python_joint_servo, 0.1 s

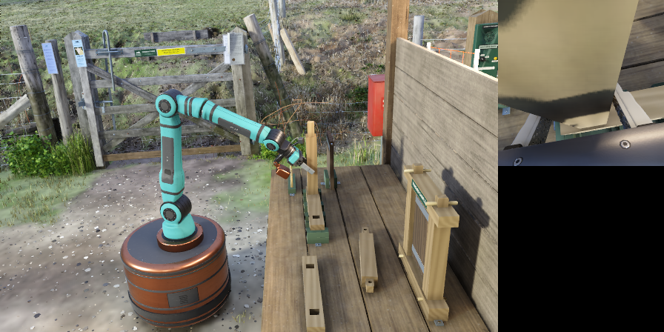R joints -11 2 111 29 23 143, 786 187 206, 66 32 -68, 44 -90 0, 68. Base. Camera 1536 -1554 1011, -49 78 -38, 86 50 -8
arm.servo_j([-0.198, 0.031, 1.942, 0.498, 0.399, 2.498])
arm.gripper.move(0.068)
base.move(0.000, 0.000, 0.000)

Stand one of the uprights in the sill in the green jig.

arm.servo_j([-0.194, 0.005, 1.949, 0.483, 0.417, 2.512])
arm.gripper.move(0.076)
